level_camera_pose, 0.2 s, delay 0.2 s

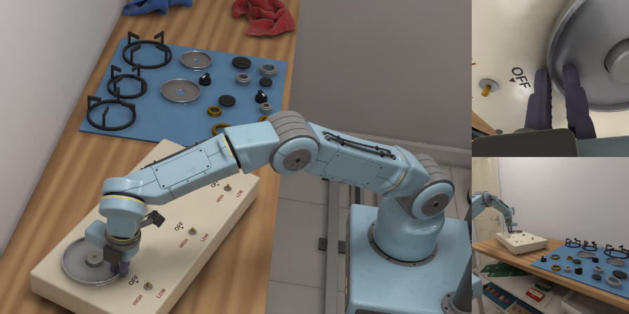R -121 1161 1017, -3 100 0, -88 -2 48, 11. Base. Camera 1252, 6 64 77, 100 -9 0
R470790504497600500412498548011 B500500500

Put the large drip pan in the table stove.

R470790504497600500412498548014
